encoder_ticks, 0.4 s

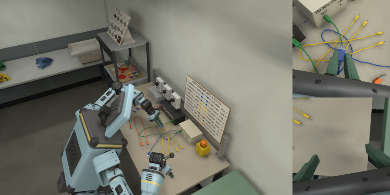R joints 125 92 -68 137 97 -89 31, 385 -372 148, 33 9 -94, 26 -97 0, 110. L joints 140 33 -106 104 92 -40 14, 577 24 106, 34 -55 -76, -85 -52 0, 15. Torso joints 304. Base. Camera 12 -962 1310, 32 71 -63, 89 -44 -4
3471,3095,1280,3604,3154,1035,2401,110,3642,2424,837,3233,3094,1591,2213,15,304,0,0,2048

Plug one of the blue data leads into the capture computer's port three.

3475,3093,1284,3602,3159,1030,2402,110,3681,2426,795,3246,2939,1555,2506,0,301,0,0,2048
